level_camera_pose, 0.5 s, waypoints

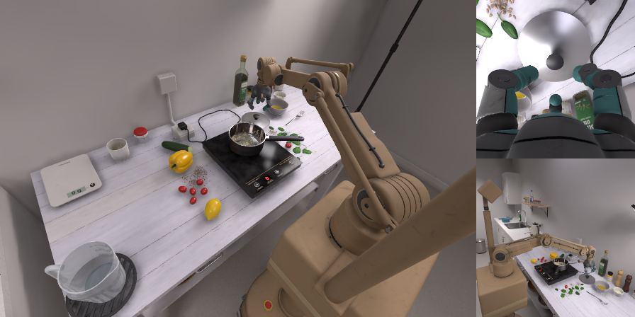R 170 646 1039, -1 100 3, -85 -3 52, 56, tips 0 -38 120, 33 19 120, -33 19 119. Camera 755, 7 72 69, 100 -9 0
R543661510499600503415497552056t500500500i500500500m500500500

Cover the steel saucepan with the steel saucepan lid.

R543664510499600503415497552056
